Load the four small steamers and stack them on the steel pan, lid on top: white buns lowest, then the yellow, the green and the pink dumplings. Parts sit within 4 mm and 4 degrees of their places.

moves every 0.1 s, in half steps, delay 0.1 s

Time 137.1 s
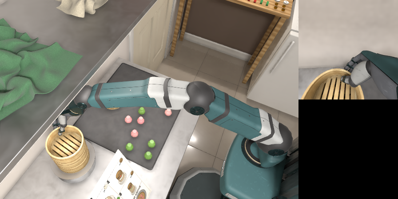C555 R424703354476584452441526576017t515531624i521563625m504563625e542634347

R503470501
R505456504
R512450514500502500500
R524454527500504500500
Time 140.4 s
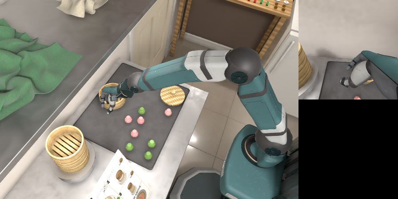C555 R469711386474591469440510579016t515524625i515568625m506544574e568607356

R584544554513498498500t500501500i500499500
R582546555513498498500t500501500
R582546555515498497500
R582548553515500497500t500501500
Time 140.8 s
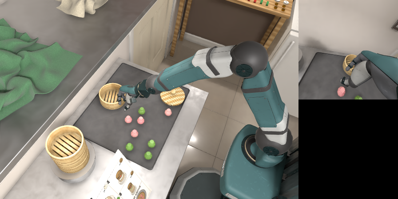C555 R487720397476595478439503579014t515526625i515567625m506544574e572606360

R581548554515502497500
R576546550512504496500
R568544546508506497500
R554540536503508498500
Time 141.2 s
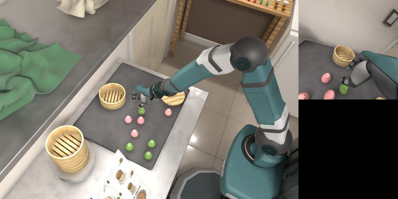C555 R502730407477596486440497580014t515527625i515567625m506544574e573607366

R537536525502506499500
R521524517500504500500
R510512508
hold
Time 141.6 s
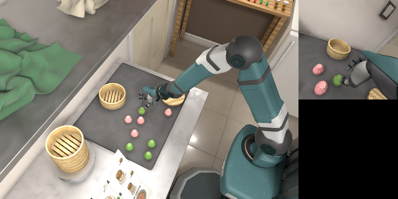C555 R507735411477597488443497582014t515527625i515567625m506544574e573609370

hold
R492524496500498500500
R486546490500496500500
R487552492
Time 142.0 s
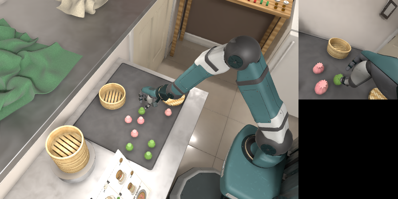C555 R506740410477597487442497582014t515527625i515567625m506544574e569613371

R495540496
R502522499500500500500
hold
hold
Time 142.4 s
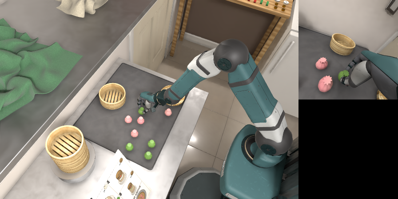C555 R505745409478597487442497581014t515527625i515567625m506544574e566616373

hold
Rt500505500i500495500
hold
Rt500505500i500494500
Rt500505500i501494500
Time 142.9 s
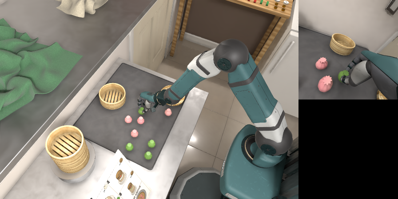C555 R505745410478597487442497581007t515531625i515562626m506544574e566616373

Rt500505500i501494500
Rt500501500i500498500
Rt500504498i500495498m500500499
Rt500508497i501491497m500500497
Rt501511496i502489496
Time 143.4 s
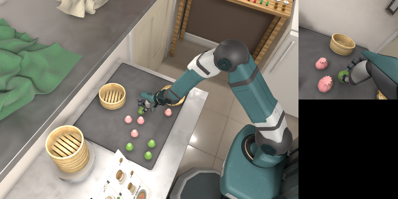C555 R505745410478597487442497581005t515532625i516560626m506544574e566616373

Rm500500497
R500492500t501511497m500500497
R500478500m500500497
R495458496500498500500m500500497
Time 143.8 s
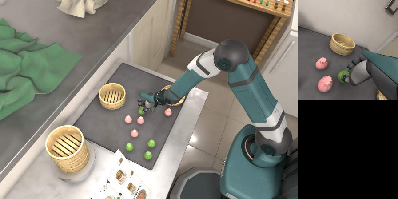C555 R505744410477597487442497581003t515533624i516559625m506544570e567615373

R486438487500496500500
R472424473500492500500m500500497
R454418459500488500500
R439418447500484500500
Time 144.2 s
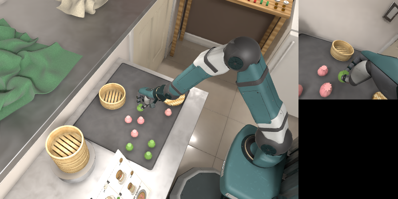C555 R501731406478597487438497579003t515533624i516559625m506544567e573607365

R432424440500482500500m500500497
R430428437500482500500
R427432433500482500500
R425434430499482498500t502511497m500501498
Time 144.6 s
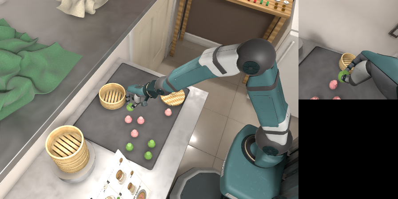C555 R488715394480597484429497570003t515533624i516559625m506544564e575602356

R424438429500482500500
R423440427500482500500
R423440427500482500500
R423442427500484500500
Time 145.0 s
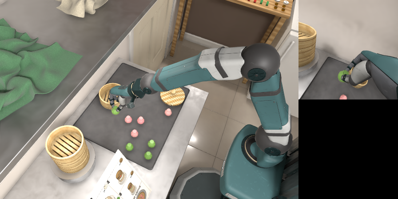C555 R472702380483597482420497560004t516534624i516559625m506545563e574602351

R421446428498484501500
R420446426498484501500
R420448426498484501500
R421452424499486503500
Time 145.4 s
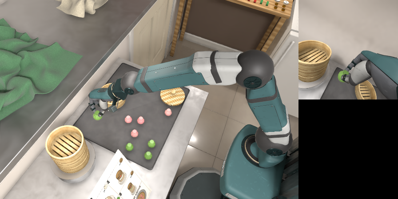C555 R456691365485597480414498551004t516534624i516559625m506545563e568605347

R419454425499486503500
R418460423500486500500
R417470421500486500500
R423494427499488503500
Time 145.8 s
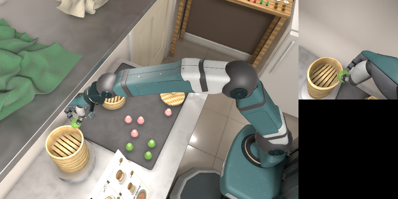C555 R439682350488597478409498541004t516534624i516559625m506545563e557614342

R435524438499490503500
R453544457
R475548478498496501500
R492536491
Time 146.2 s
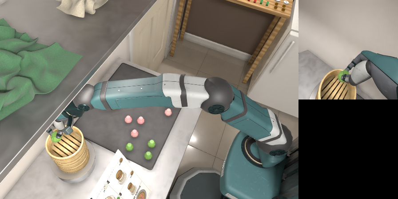C555 R427687339489597477407498536004t516534624i516559625m506545563e548624340

R501518497
hold
hold
hold
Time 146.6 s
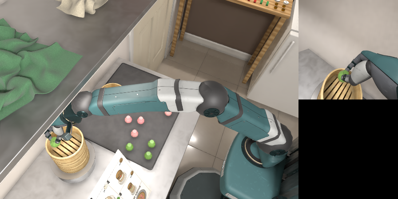C555 R426691338489597477406497535004t516534624i516559625m506545563e547625339

R501524502
R501548502500500500500
R501556502
R500546500
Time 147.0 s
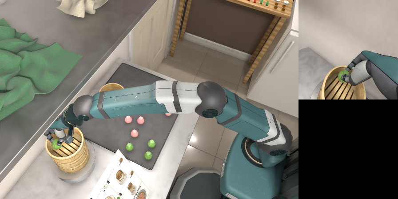C555 R426698338489597477406497535004t516534624i516559625m506545563e546627340

R500534500
R500522500
hold
hold
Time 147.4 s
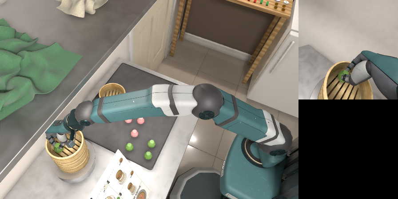C555 R426703338489597477406497535004t516534624i516559625m506545563e545628340

R501500502
hold
Rt502508498i501492498
Rt500503499i500497499
Rt500499500i500501500
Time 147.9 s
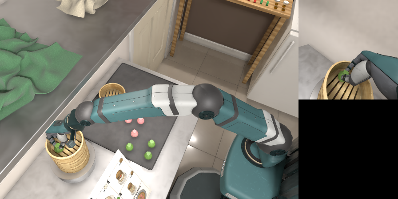C555 R426703338489597477406497535004t516533624i516559626m506545563e545628340

Rt500497500i500503500
Rt500496500i500504500
hold
Ri500503500m500500502
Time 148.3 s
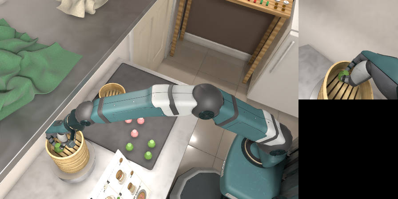C555 R426703338489597477406497535010t516530624i516563626m506545563e545628340

Rm500501504
R500498500i499501500m500499505
R500486500t499499500m500498508
R500470500m500499505
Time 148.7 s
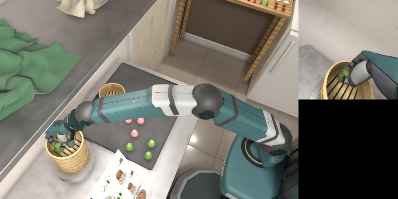C555 R426703338489597477406497535011t516529624i515565626m506544568e545628340

R505450504m500501504
R514436513500502500500m500500502
R538442534500504500500m500500502
R565458555502506499500
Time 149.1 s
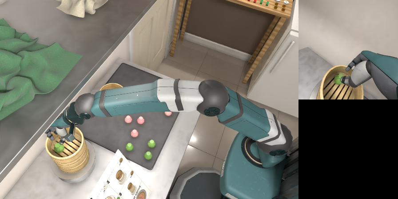C555 R430691341488597478407497537011t515528624i515565626m507544572e550621341

R584484561502508499500m500500502
R593504557502508499500
R597520552503508498500
R598528547503506498500
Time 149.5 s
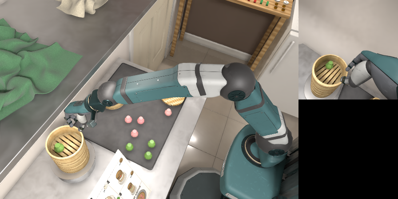C555 R448691353487597480409496542011t515528624i515565626m507544574e564608344

R600536540503506498500
R600540533502506496500
R599546527502504496500
R595554522503504498500
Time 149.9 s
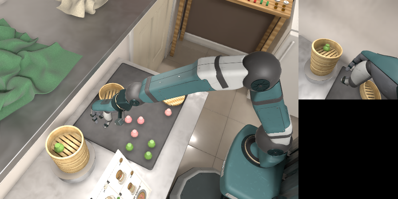C555 R469699360487597482411496546011t515528624i515565626m507544574e575600345

R590564514
R583572508502502496500
R570582503
R558592499
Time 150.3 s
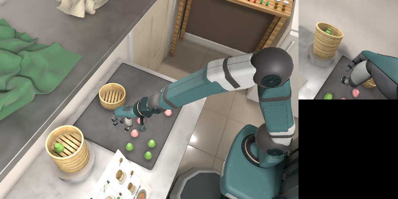C555 R486714362488598484412497547011t515528624i515565626m507544574e578599346

R539592497502498499500
R525586497502498499500
R512570499
R506552501
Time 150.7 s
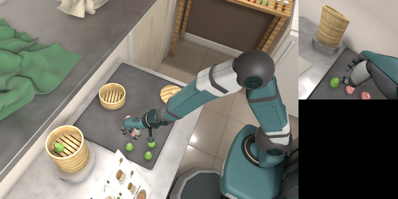C555 R492732361489598485411497546011t515528624i515565626m507544574e568605348

R503528501
hold
hold
R500500500
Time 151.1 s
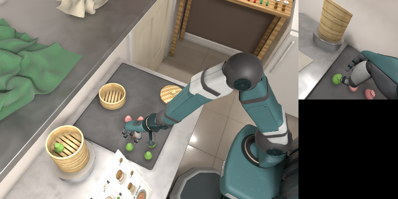C555 R493735361488598485411497546011t515528624i515565626m507544574e566607349

R497504499
R495524493500498500500
R492544488
R493548490500498500500
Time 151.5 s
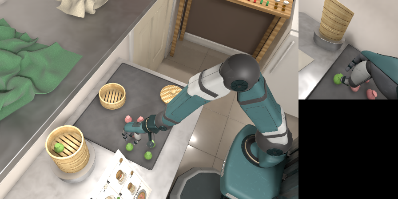C555 R492740360489598484411497545011t515528624i515565626m507544574e562610349

R498540497
R502522499
hold
hold
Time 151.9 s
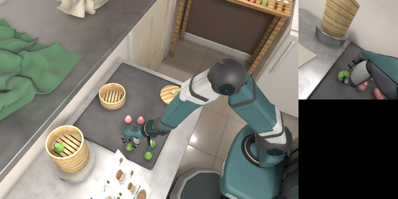C555 R492745359489598484411497545011t515528624i515565626m507544574e558614350

hold
Rt500505500i501494500
hold
Ri500494500
Rt500504500i500494500
Rt500502499i500496499
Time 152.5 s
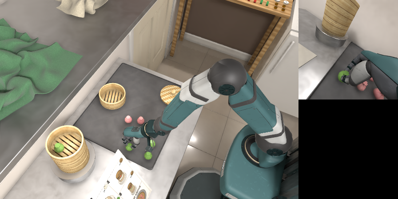C555 R492745359489598484411497545005t515532625i515560626m507544574e558614350

Rt501507498i502493497m500499498
Rt501511496i502489495m500500497
Ri502491497
R500492500i501490497m500500497
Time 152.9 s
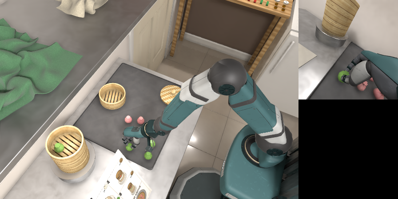C555 R492745359489598484411497545003t515533624i516558625m507544572e558614350

R500480500m500500497
R498458501t501509498m500500497
R497436502
R491416504m500500497
